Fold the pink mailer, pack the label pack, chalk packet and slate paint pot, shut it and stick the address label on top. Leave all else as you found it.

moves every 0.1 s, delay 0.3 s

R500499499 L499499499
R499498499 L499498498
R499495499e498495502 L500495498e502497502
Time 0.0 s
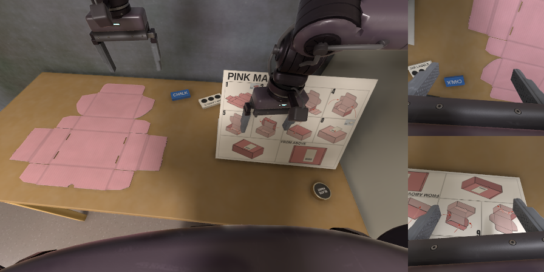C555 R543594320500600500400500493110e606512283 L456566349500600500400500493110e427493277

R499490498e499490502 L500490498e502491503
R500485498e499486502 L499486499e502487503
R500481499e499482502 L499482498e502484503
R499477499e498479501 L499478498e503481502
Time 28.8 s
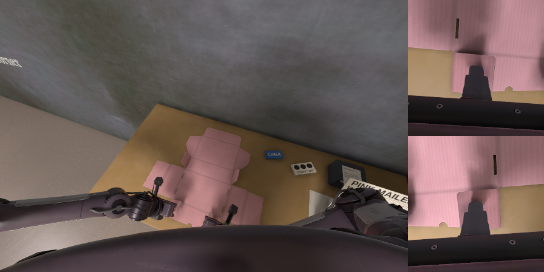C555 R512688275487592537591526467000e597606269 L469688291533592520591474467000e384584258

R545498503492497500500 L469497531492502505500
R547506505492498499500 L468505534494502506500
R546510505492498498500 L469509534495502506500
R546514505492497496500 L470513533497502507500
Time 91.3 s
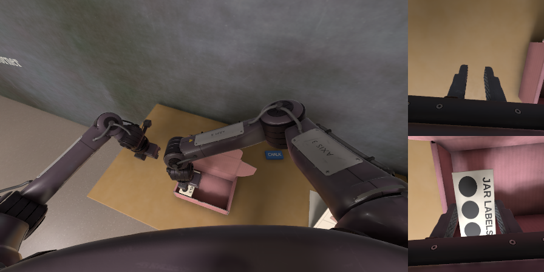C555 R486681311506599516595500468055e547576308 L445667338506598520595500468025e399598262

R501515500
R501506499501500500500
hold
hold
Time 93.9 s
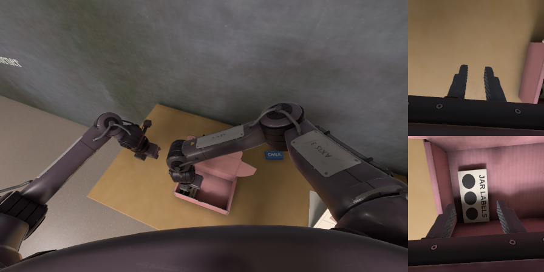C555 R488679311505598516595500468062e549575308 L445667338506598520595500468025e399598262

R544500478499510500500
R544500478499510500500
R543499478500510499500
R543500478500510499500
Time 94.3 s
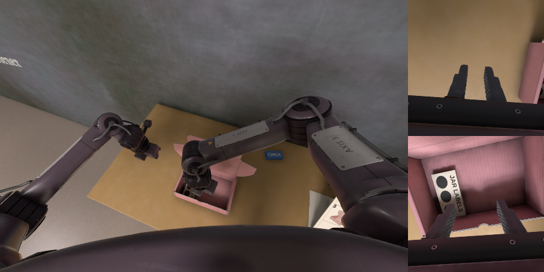C555 R503673303507598516590501456062e562573310 L445667338506598520595500468025e398599262

R543500478500509500500
R543500478500509500500e537495488
R543500478500510500500e536493486
R543499479500510500503
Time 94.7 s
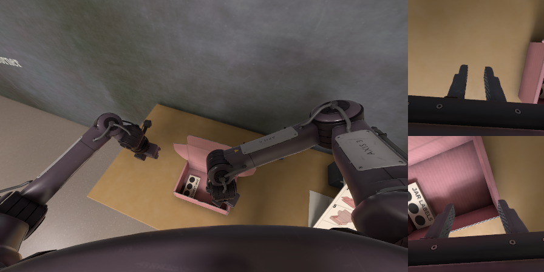C555 R522673294510598514582500443065e578573307 L444668338506598520595500468025e398598262

R543499479500510500500
R543500481500510500504
R543501489500511500500e549491457
R543502500500512500505e546489451
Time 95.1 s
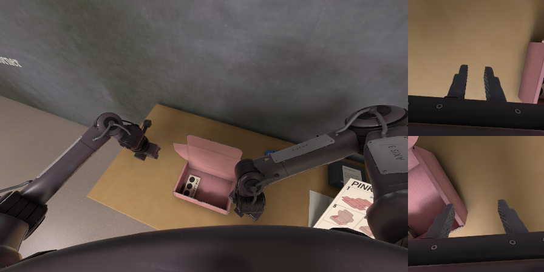C555 R539673286511599513574500433065e595570300 L444667338506598520595500468025e398598262

R539503516500512499500e531487464
R530504531500512500500e515487482
R522504540500511500500
R517504543500510500500
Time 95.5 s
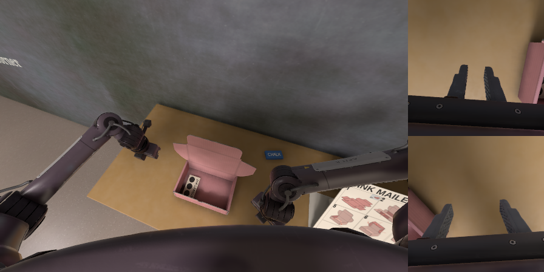C555 R560674281513599510560500420070e616566282 L444667338506598520595500468025e398598262

R516504542500510500500
R517504542500510500503
R517504541500510500500
R516504541500509500500
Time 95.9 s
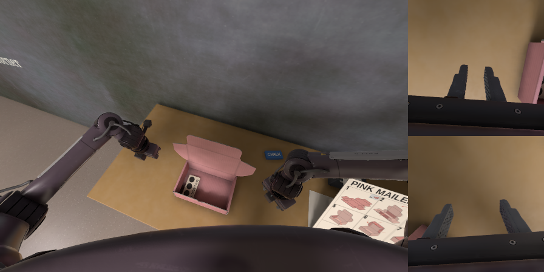C555 R571676297515599508545500411070e620562278 L444668338506598520595500468025e398599263

R516504541500509499500
R516504542500510499504e485502519
R516504542501510500500e484502519
R516503542501509500500
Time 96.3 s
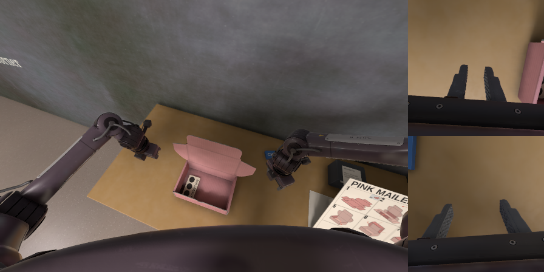C555 R579678316516599505531500405070e617562282 L444667338506598520595500468025e398598262

R517503542501509500500
R517503542500510500500
R516504541500510500500
R515503538501509499503
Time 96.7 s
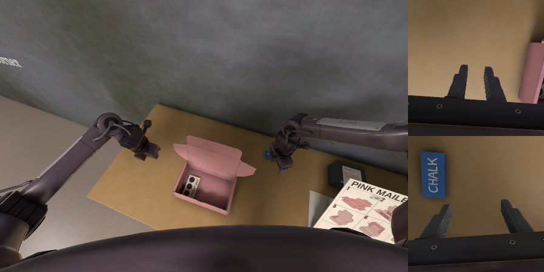C556 R586680335517599502517500401074e611564289 L444667338506598520595500468025e398598262

R509501522501505499500
R503499507
hold
hold
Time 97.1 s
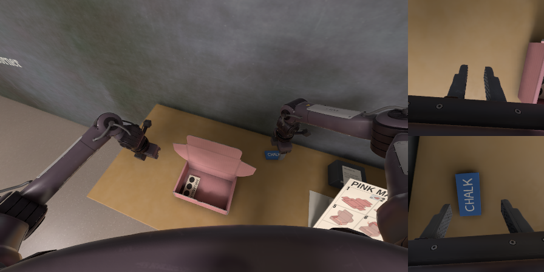C556 R593682354517599500502499400074e600568297 L444667337506598520595500468025e398598262

hold
hold
hold
hold
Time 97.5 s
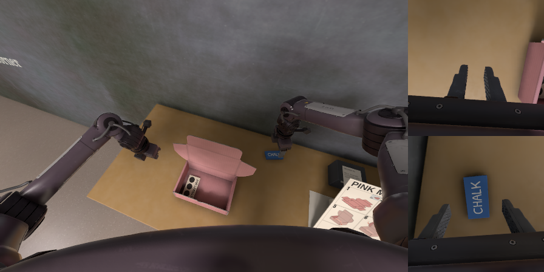C555 R594682356517599500501500400077e598569298 L444667337506598520595500468025e398598262

hold
hold
hold
R499499498
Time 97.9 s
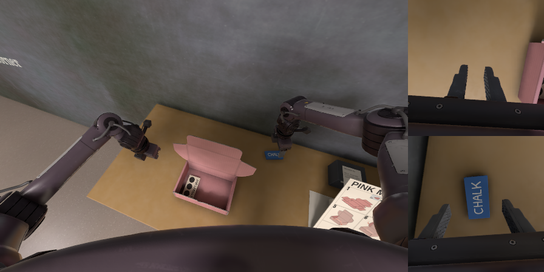C556 R594682356517598500501500400077e598569298 L444667337506598520595500468025e398598262

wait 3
R500518497500500500497
R501536496
R500537497500499500500
R499528499
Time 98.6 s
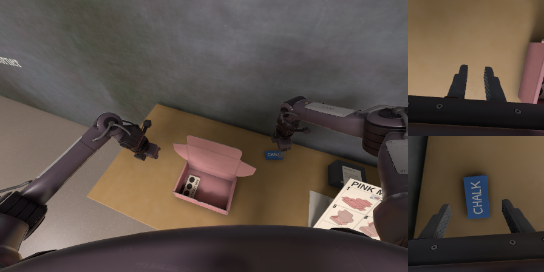C555 R594683356517599500501500400077e599569298 L444667337506598520595500468025e398598262

R500515498
R500503497500500500497
hold
hold
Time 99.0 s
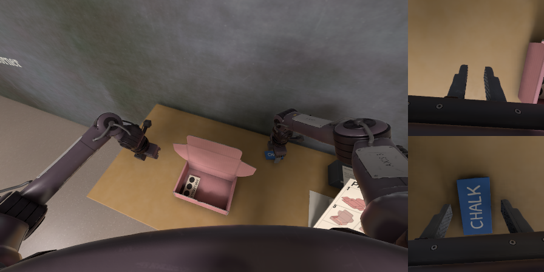C556 R594698355517599500501499400074e590579299 L444667337506598520595500468025e398598262

hold
hold
R499499499501500500497
hold
R500499498500500500497
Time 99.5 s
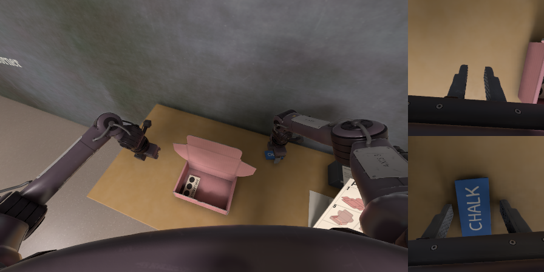C555 R594699355517599500501500400071e589580299 L444667337506598520595500468025e398598262

hold
R500499498500500500497
hold
R500498498500500500497
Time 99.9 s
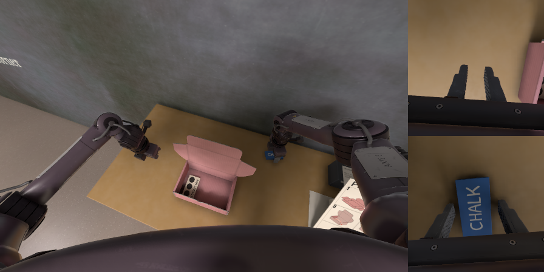C556 R594699355517599500501500400065e589580299 L444667337506598520595500468025e398598262

hold
R499498499500500500497
R499499499
R500499498500500500497
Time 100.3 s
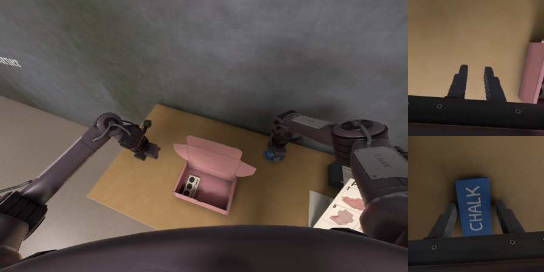C556 R594699355517599500501500400059e589580299 L444667337506598520595500468025e398598262

R500499498
R500499498500500500497
hold
R500498498500500500497
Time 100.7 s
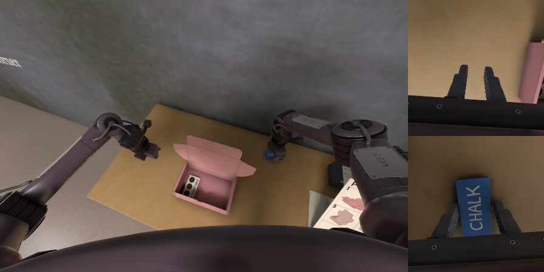C556 R594699355517599500501500400053e589580299 L444667337506598520595500468025e398598262

hold
R500499499501500500497
hold
R499499498500500500497
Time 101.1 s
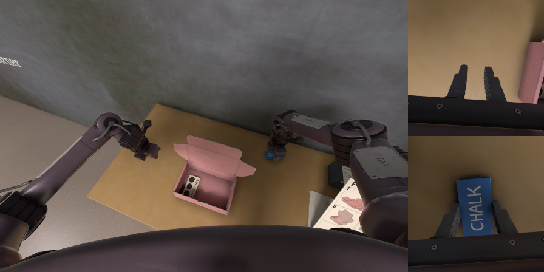C556 R594699355517599500501499400047e589580299 L444667337506598520595500468025e398598262

hold
hold
R500499499
hold
